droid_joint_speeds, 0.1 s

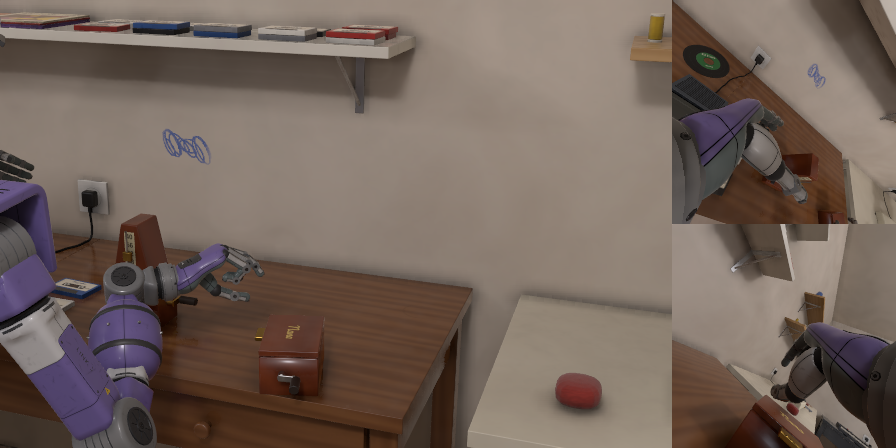R joints 38 29 -12 127 -55 -81 55, 514 -383 147, 48 -68 -55, 39 -39 83, 20, tips 15 22 125, 15 71 126, 6 43 74, -10 40 66. L joints 83 39 -13 127 65 -89 115, 523 97 319, 22 -92 -32, -85 -34 41, 96, tips 15 12 123, 21 -106 124, 4 -106 125, -13 -107 122. Torso joints 309. Camera -844 -1007 737, 90 31 -31, 33 -95 1

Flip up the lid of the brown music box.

[-0.01, -0.35, 0.05, -0.22, -0.32, -0.46, 0.26, 0.79, 0.000, 0.000, 0.000, 0.000, 0.000, 0.000, 0.000, 0.000, 0.000, 0.000, 0.000, 0.000, -0.05, 0.00, 0.00, 0.01, -0.02, 0.02, -0.01, 0.00, 0.000, 0.000, 0.000, 0.000, 0.000, 0.000, 0.000, 0.000, 0.000, 0.000, 0.000, 0.000, 0.012]
